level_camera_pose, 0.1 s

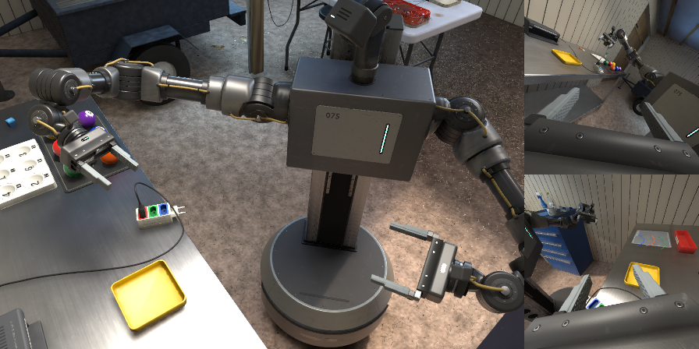R -317 646 671, 80 34 -50, -49 -14 -86, 73. L 252 706 503, -88 7 48, 43 -32 84, 110. Camera 1696, 0 69 72, 100 0 0
R421661418580534450451486414073 L563676376412507548543468584110

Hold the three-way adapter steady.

R419665418583540461463487408073
